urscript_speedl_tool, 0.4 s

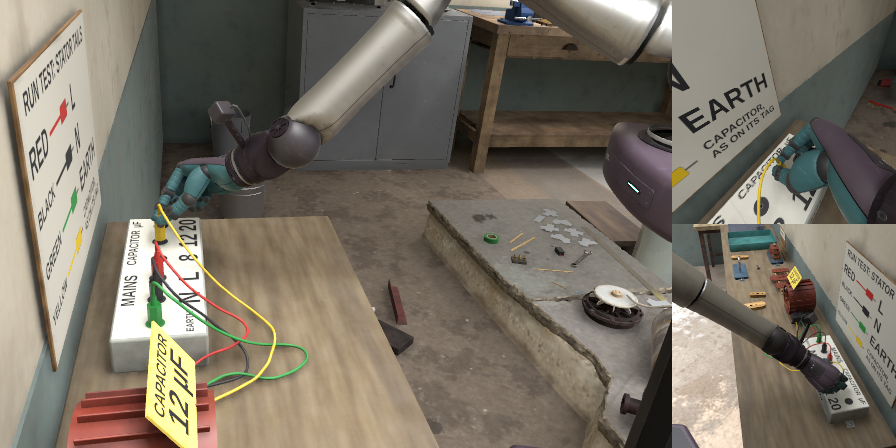R -233 417 847, -59 70 -40, -56 -1 83, 0, tips 16 36 124, 17 53 126, 6 44 72, -10 40 64, -21 39 58. Camera 509, 3 44 90, 100 -7 0

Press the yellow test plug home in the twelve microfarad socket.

speedl(in_tool([-0.019, -0.004, 0.016, 0.00, 0.00, 0.00]), a=5)
rq_move(255)
set_thumb([0.000, 0.001, 0.000])
set_index([0.001, -0.003, -0.002])
set_middle([0.000, 0.000, -0.010])
set_ring([0.000, -0.001, -0.010])
set_little([0.002, 0.003, -0.008])
